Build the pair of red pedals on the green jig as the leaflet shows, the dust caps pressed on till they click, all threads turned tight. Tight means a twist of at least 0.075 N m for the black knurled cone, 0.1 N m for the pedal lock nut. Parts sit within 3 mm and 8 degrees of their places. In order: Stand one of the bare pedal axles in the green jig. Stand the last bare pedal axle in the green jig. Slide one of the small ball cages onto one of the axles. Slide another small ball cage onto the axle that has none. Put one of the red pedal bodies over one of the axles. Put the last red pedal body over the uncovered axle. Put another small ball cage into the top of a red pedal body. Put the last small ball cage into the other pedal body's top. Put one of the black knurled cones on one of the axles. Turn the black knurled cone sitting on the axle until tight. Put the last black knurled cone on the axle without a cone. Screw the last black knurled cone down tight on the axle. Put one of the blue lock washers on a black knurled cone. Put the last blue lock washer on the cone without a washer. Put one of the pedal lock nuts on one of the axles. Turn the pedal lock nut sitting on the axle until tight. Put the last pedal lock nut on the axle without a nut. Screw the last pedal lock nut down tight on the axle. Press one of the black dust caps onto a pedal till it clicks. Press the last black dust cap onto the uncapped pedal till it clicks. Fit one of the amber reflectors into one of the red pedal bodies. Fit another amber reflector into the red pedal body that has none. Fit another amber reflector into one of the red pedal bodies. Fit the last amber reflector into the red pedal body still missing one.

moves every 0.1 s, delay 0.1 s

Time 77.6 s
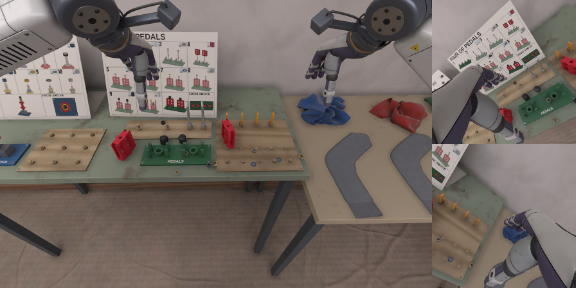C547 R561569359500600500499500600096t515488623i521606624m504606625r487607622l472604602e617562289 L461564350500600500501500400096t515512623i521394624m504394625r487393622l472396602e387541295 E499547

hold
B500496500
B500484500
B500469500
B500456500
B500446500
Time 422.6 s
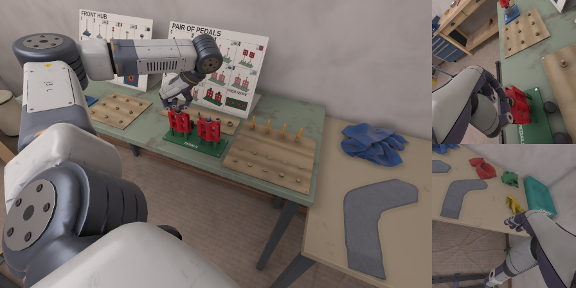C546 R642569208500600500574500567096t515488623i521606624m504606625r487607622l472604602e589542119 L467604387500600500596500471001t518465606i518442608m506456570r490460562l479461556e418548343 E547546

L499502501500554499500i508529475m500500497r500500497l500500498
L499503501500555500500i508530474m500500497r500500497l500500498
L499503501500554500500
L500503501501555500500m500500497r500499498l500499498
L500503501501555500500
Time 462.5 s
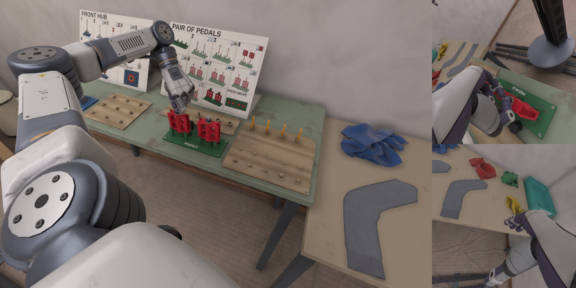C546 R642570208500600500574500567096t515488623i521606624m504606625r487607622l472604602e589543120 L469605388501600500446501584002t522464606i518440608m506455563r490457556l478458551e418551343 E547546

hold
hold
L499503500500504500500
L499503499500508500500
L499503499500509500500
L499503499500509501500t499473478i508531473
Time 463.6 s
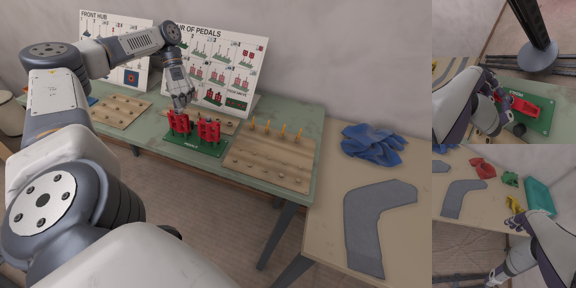C546 R642570208500600500574500567096t515488623i521606624m504606625r487607622l472604602e589543119 L469605388501600500466501594001t519464606i518440608m506455563r490457556l478458551e422550346 E547546

L497503499500509500500
L497503500500509500500e506495502
L497503500500509500500
L496503499500509501500t503474480i507530474
L494502500500509500500t506478483i506526481
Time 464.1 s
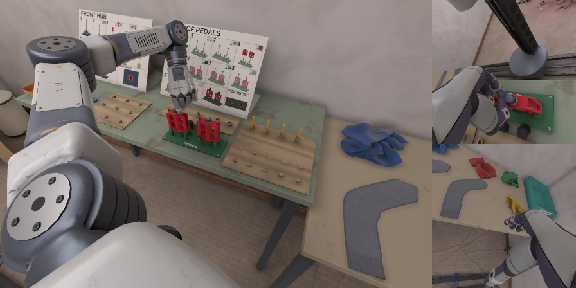C546 R641570208500600500574500567096t515488623i521606624m504606625r487607622l472604602e589543120 L469605388501600500482500598000t516457602i519447605m506455562r490457556l478458551e425548347 E547546

L494502501500509500500
L494502501500508500500t502499501i500502500m500502511r500503510l501502508
L494503501500505500500t504488492i503512492m500502509r500502508l501502506
Lt506477482i505521483m500500504r500501503l500501503
Lt507474478i506524479m500500497r500500497l500500498
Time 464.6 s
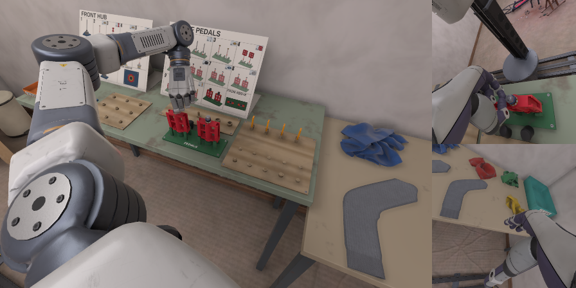C546 R641570208500600500574500567096t515488623i521606624m504606625r487607622l472604602e589543120 L469605387501600500495500600000t516456604i519447606m506457570r490459563l479460557e426547348 E547546

Li507525478r500500497
Lm500500498r500500498
Lt506482486i505518486m500500501r500500501l501500500
Lt503499498i501503497m500500502r500500503l500500502
Lt502514503i499490501r500500504l500502503
Lt502516504i498488502m500501504r500500504
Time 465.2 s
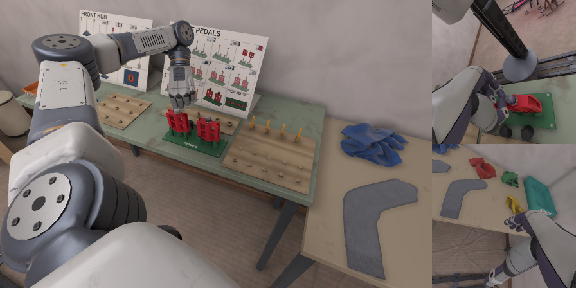C546 R641570208500600500574500567096t515488623i521606624m504606625r487607622l472604602e589543120 L469605388501600500495500600000t515456604i519446606m506457569r490460562l479461556e426547348 E547546

Lt502516505i498490502l500500502
Lt503511502m500499505r500500502
Lt502506500
Lt500500499l500500501
Lt499497499
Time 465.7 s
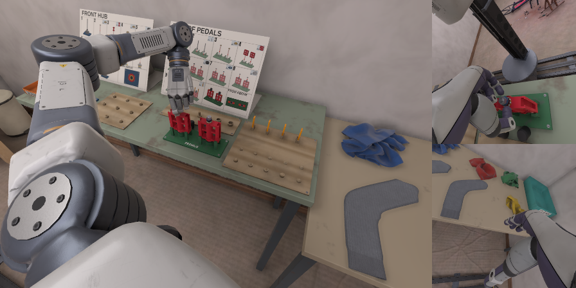C546 R642569208500600500574500567096t515488623i521606624m504606625r487607622l472604602e589543120 L468606388501600500495500600013t518474607i517435608m506457574r490460566l478461559e426548348 E547546

hold
hold
L501489502500496500500t499505500i499495500
L503477505499492500500t499508500i499492500
L505472508498487500500
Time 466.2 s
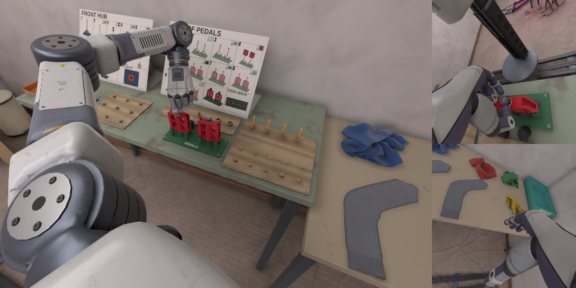C546 R642569208500600500574500567096t515488623i521606624m504606625r487607622l472604602e589543119 L469601388501600499489501599017t517476607i517430608m506456575r490460566l478461559e427547348 E547546

L507473511497484500500
L507474512497482500500
L507476512497482499500
L506484511498482499500
L506493511498483499500
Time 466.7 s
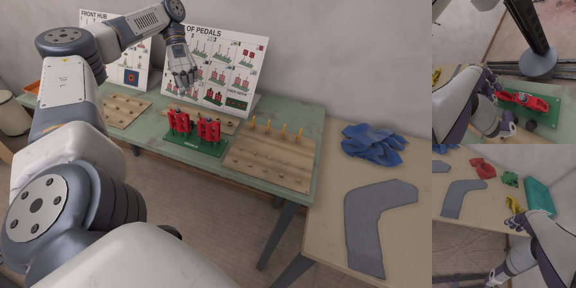C546 R642569208500600500574500567096t515488623i521606624m504606625r487607622l472604602e589543119 L472589394502600495461506592023t516479607i516427608m506456575r490460566l478461559e430545349 E547546

L505506510498485499500
L505519509499487499500
L504535507499490499500e500508500
L502546505499491499500e501508501
L502552505499492499500
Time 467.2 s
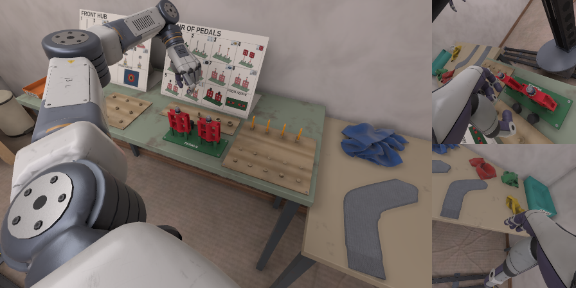C546 R642569208500600500574500567096t515488623i521606624m504606625r487607622l472604602e589543120 L475598398505600493441509580023t516479607i516427608m506456575r490460566l478461559e432547350 E547546

L503551505499492499500
L503544505500493499500
L502533504500495499500
L500518501
L500506500
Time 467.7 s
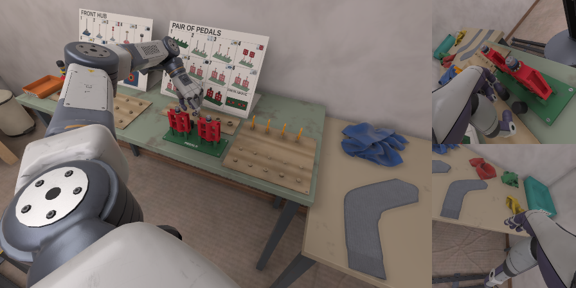C546 R642569208500600500574500567096t515488623i521606624m504606625r487607622l472604602e590543119 L476620400507599491432511572023t516479607i516427608m506456575r490460566l478461559e435554351 E547546

hold
hold
L500507499501494501500
L500516499501489501500
L499520499501490501500
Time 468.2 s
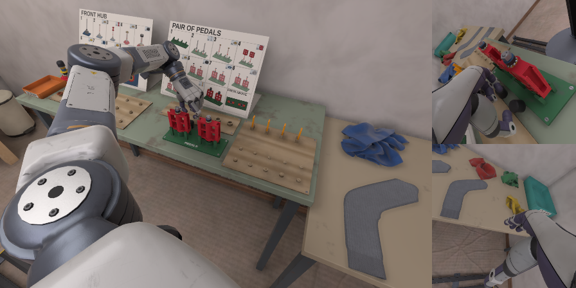C546 R642569208500600500574500567096t515488623i521606624m504606625r487607622l472604602e589543120 L476623400507600493427510568023t516479607i516427608m506456575r490460566l478461559e432554350 E547546

L500519499501494500500
L500515500
L500510500
L500505500
hold
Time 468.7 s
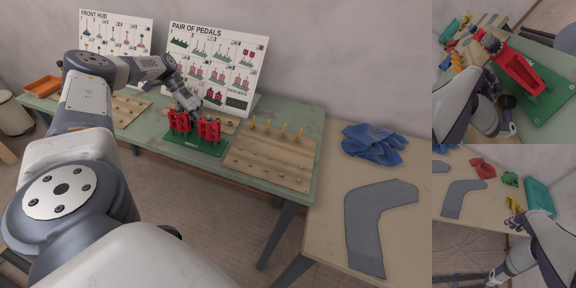C546 R642569208500600500574500567096t515488623i521606624m504606625r487607622l472604602e589543120 L476631400507600494423509563023t516479607i516427608m506456575r490460566l478461559e432557350 E547546

hold
Lt501495500i501506500
hold
Li501506500
Lt500498500i500506500
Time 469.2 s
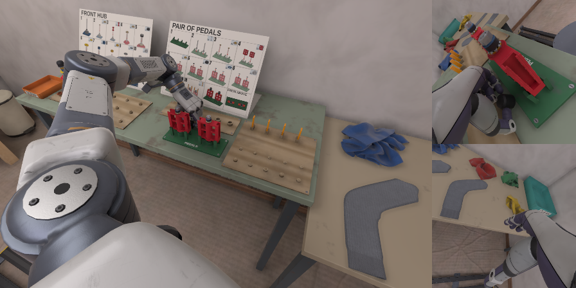C546 R642569208500600500574500567096t515488623i521606624m504606625r487607622l472604602e589543120 L476631400507600495423509563016t517475607i517432608m506456575r490460566l478461559e432557350 E547546

Li501506500
Lt500498500i501506500
Lt500500499i500502499m500500499
Lt500497498i500503497m500500497r500500498l501499498
Lt501495497i501504496r500500497
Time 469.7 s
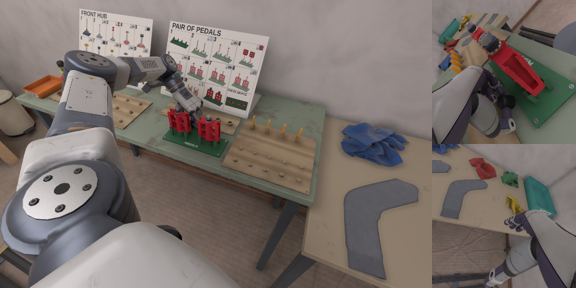C546 R642569208500600500574500567096t515488623i521606624m504606625r487607622l472604602e589543120 L476631400507600495423509563013t517475606i518436608m506456574r490460566l478461559e432557350 E547546

Lm500500497l501499497
Lt500495499i501507498m500500497r500500497
Lm500500497r500500497l500500498
Lm500500497l500500498
L500499500m500500497r500500497l500500498
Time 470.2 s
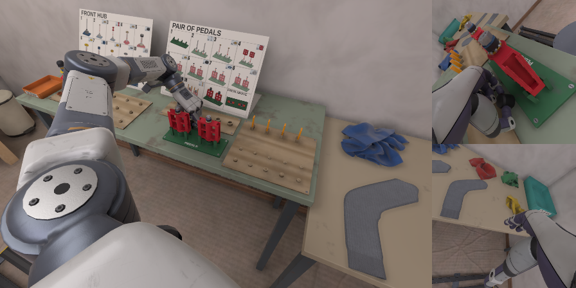C546 R642569208500600500574500567096t515488623i521606624m504606625r487607622l472604602e589543120 L476631400507600495423509563012t517473607i517436608m506456568r491460561l479460555e432557350 E547546

L500493500
L499484499501500500500m500500497r499500497l500499498
L498473496503499499500
L496464493505498499500t500495497m500500497r500499498l500499498
L495457492506498498500
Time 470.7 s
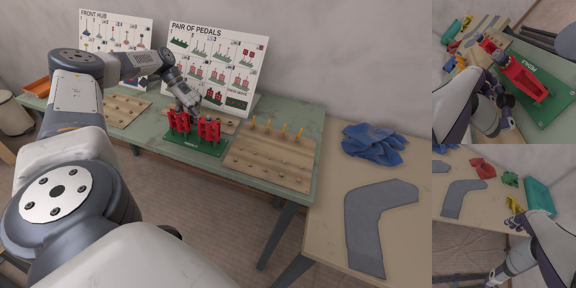C546 R642569208500600500574500567096t515488623i521606624m504606625r487607622l472604602e589543120 L475618398508600500422507562012t517472607i517435608m506456564r490459557l478459552e424553346 E547546

L495453491506498498500
L495454491505498498500t500496498i502508496m500499499r499499499l500499499
L495455491506498498500
L493461488509497498500
L491471484511497497500r500498499
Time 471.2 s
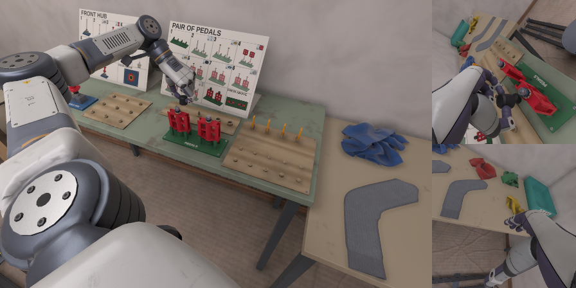C546 R642569208500600500574500567096t515488623i521606624m504606625r487607622l472604602e589543119 L472597394512599512419502559012t518472607i518436608m506455563r490458556l478458551e409553336 E547546

L489484482513497497500
L490493483513497497500
L495498490508498498500
L499500497
hold
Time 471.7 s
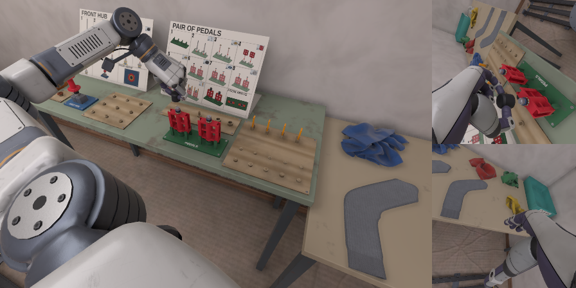C546 R642569208500600500574500567096t515488623i521606624m504606625r487607622l472604602e590543120 L469592388515594530417496556012t518472607i518436608m506455563r490457556l478458551e398557325 E547546

hold
L499509500498500499500
L498518500497500498500
L498519501497500498500
L500514501
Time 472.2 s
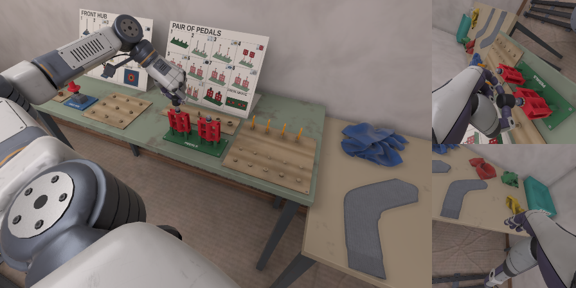C546 R642569208500600500574500567096t515488623i521606624m504606625r487607622l472604602e590543120 L468598388517595526417499556012t518472607i518436608m506455563r490457556l478458551e398556325 E547546

L500510500
L500509500
L500508500
L500508500
L500508500
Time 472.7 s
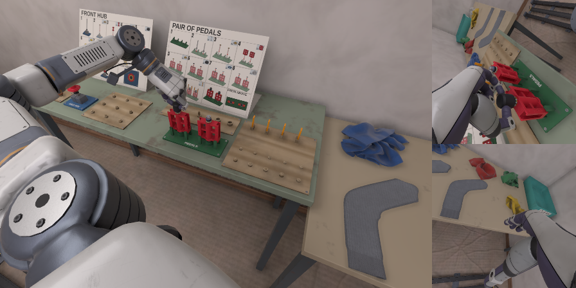C546 R642569208500600500574500567096t515488623i521606624m504606625r487607622l472604602e590543120 L468603388517595526417500556012t518472607i518436608m506455563r490457556l478458551e398556325 E547546

L500508500
hold
hold
hold
hold
Lt501488494i502515492m500500502r500501502l501501501
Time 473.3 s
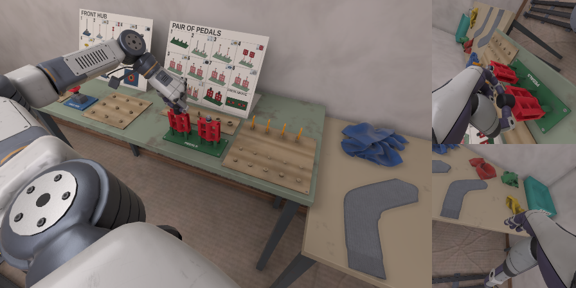C546 R642569208500600500574500567096t515488623i521606624m504606625r487607622l472604602e589543120 L468604388517595526417500556012t518472607i518435608m506455563r490457556l478458551e398556325 E547546

L500502500t503477488i505524485l501501502
L500503500t504469481i507530477m500500501l500500501
L500505500m500500499r500499499
L500508500t504468480i508531476l500499499
L499510501
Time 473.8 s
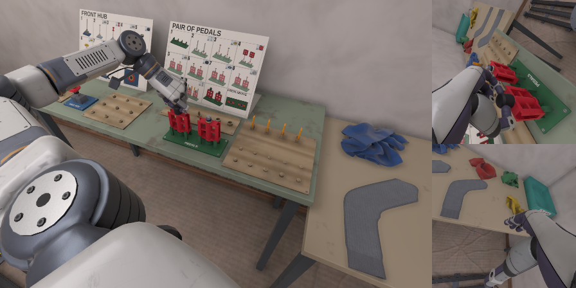C546 R642569208500600500574500567096t515488623i521606624m504606625r487607622l472604602e589543120 L469605389517595526417500556011t517471606i517434608m506455563r490457556l478458551e398556326 E547546

L499512501t505470482
L499514501
L499515501
L499515501
L499515502
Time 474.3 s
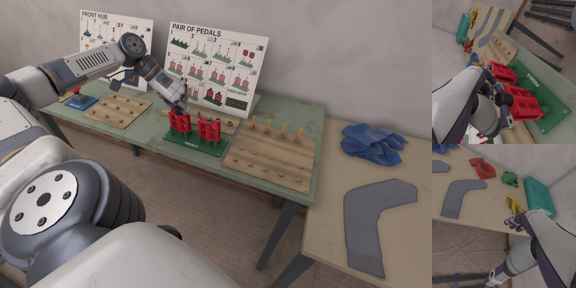C546 R642569208500600500574500567096t515488623i521606624m504606625r487607622l472604602e589543121 L469606389518595527417500556011t516470604i517432606m506455563r490457556l478458551e398556326 E547546

hold
Lt506471484i508534479m500500499
hold
L498513502
L498509502
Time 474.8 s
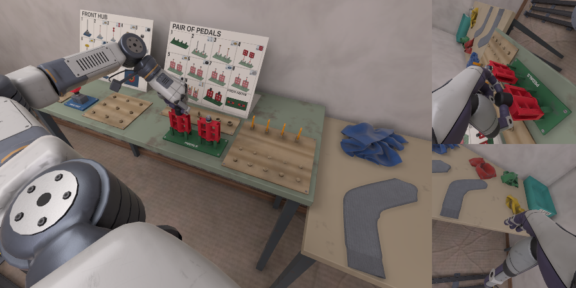C546 R642569208500600500574500567096t515488623i521606624m504606625r487607622l472604602e589543121 L469606389518595527417500556011t515470604i517432606m506455562r490457556l478458551e398556326 E547546

L498506502
L499502501
L499500501
L500498501
L500497501
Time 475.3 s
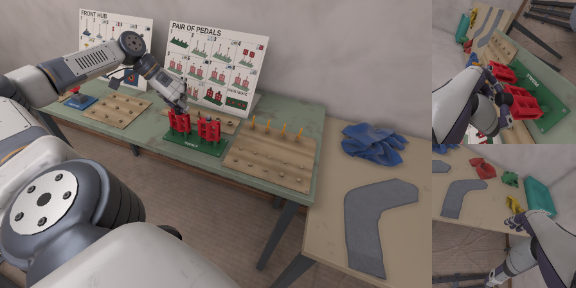C546 R642569208500600500574500567096t515488623i521606624m504606625r487607622l472604602e590543120 L468605388517595526417500556010t516468606i517432608m506455562r490457556l478458551e398556325 E547546

L501497500i508535476
hold
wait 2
L500500500
L500502500t503478488i506529484
L500502499t501492496i502511496
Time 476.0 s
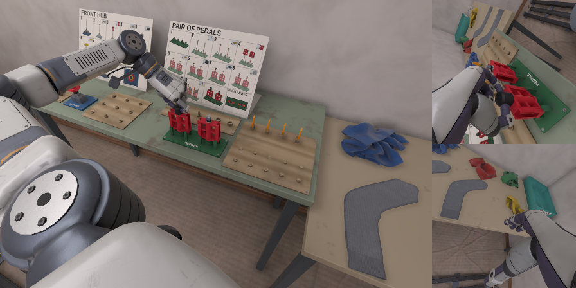C546 R642569208500600500574500567096t515488623i521606624m504606625r487607622l472604602e590543120 L468605389517595526417499556010t517468606i517431608m506455562r490457556l478458551e398556325 E547546

Lt500501500i500499500
Lt500502500i500495500
Lt499504501i499493500
Lt500509502i499494500m500501505r500502503l501502502
Lt500507501i500499500m500501506r500501503l500501503
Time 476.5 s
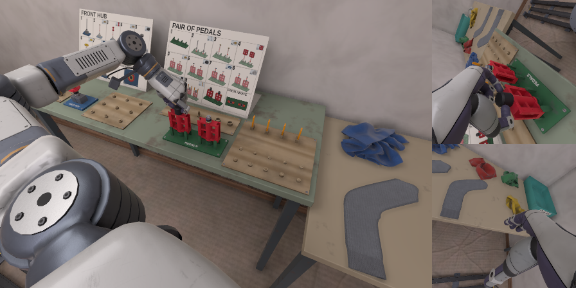C546 R642569208500600500574500567096t515488623i521606624m504606625r487607622l472604602e590543120 L468605388517595526417499556016t516472607i517427608m506455562r490457556l478458551e398556325 E547546

Lt500504499i500501499m500499507r500502507l501502505
Lm500500506r500500504l500501503
Lm500500505r500500504l501502503
Li500501500m500501504r500500502l500501503
Lr500500502
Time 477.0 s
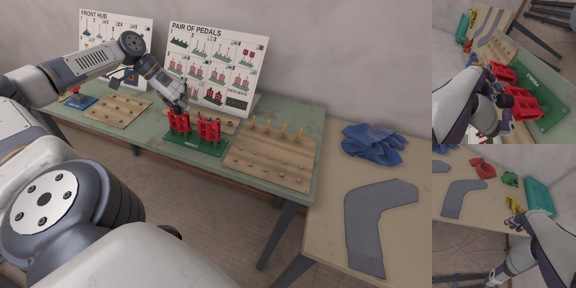C546 R642569208500600500574500567096t515488623i521606624m504606625r487607622l472604602e590543120 L468605388517595526417499556021t516478606i517427607m506456572r490459563l479461557e398556325 E547546

hold
L500498500r500501501l500500501
L500488500r500501501e501505500
L501478500t500502500i499498500e502502503
L504478501499500500500r500500501e504499505
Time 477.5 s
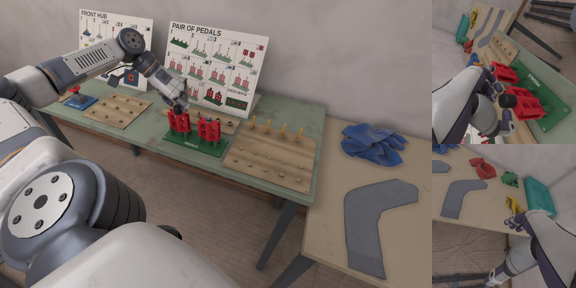C546 R642569208500600500574500567096t515488623i521606624m504606625r487607622l472604602e590543120 L469599388517595526417500556022t516479606i517427607m506457574r490460565l478461559e399557325 E547546

L509485503i500499500
L524492508498499501500
L538501512497498502500
L541516512496498502500
L535529511497498502500
